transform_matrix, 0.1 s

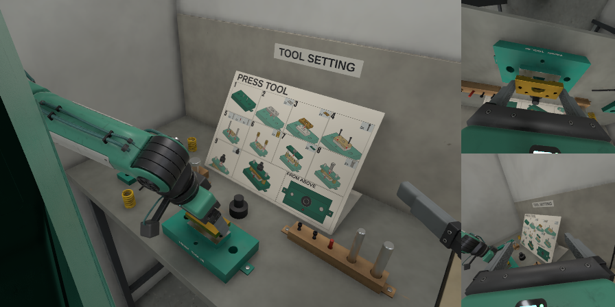R 526 -19 316, 40 92 -7, 92 -40 -5, 110. L 364 310 83, 41 10 -91, -24 97 -1, 92. Base. Camera 150 -91 555, 47 68 -56, 82 -57 0
right matrix: 0.078 0.915 0.395 0.526 0.045 -0.399 0.916 -0.019 0.996 -0.054 -0.072 0.316; gripper: 0.110
left matrix: -0.881 -0.243 0.407 0.364 -0.224 0.970 0.095 0.310 -0.418 -0.007 -0.909 0.083; gripper: 0.092
base: 0.000 0.000 0.000

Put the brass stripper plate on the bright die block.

right matrix: 0.077 0.915 0.395 0.526 0.044 -0.399 0.916 -0.018 0.996 -0.054 -0.071 0.316
left matrix: -0.880 -0.245 0.408 0.363 -0.226 0.970 0.095 0.309 -0.418 -0.009 -0.908 0.082; gripper: 0.077
